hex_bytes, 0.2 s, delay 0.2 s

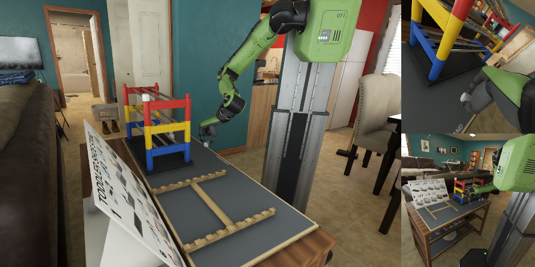R 37 361 875, -4 100 2, -84 -4 54, 8, tips 15 29 124, 16 61 125, 6 44 63, -10 43 56. Base. Camera 441, 1 34 94, 100 -3 0

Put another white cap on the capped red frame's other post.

800800800800800800FFF800800800800800800800800800800800800800800800
